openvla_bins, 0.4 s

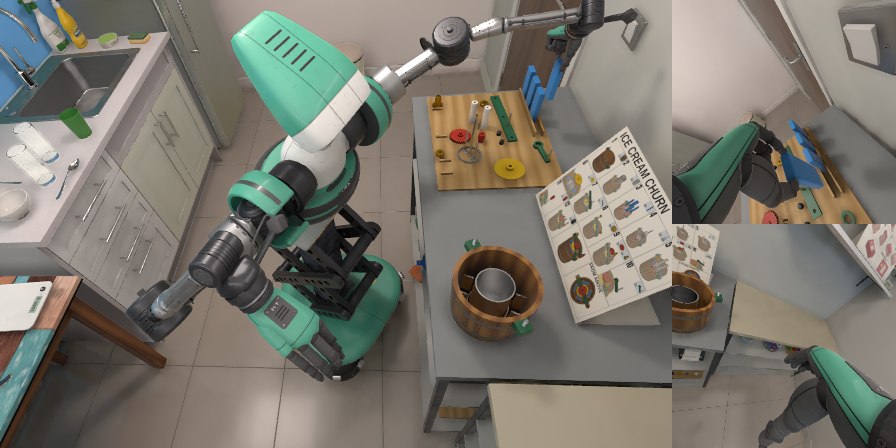R -46 193 661, 13 59 80, 82 39 -42, 96, tips 15 -12 123, 21 106 124, 4 106 125, -13 107 122, -28 104 102. L 668 -483 1168, 12 58 80, -6 81 -58, 24, tips 15 -20 124, 16 -73 125, 6 -45 63, -10 -42 56, -22 -42 51. Base. Camera 1004, -13 -59 -80

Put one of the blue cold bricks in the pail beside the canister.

128 128 128 128 128 128 255 128 128 128 128 128 128 128 128 128 128 128 128 128 128 128 128 128 128 128 128 128 22 128 128 128 128 128 128 128 128 128 128 128 128 128 128 128 122 124 105
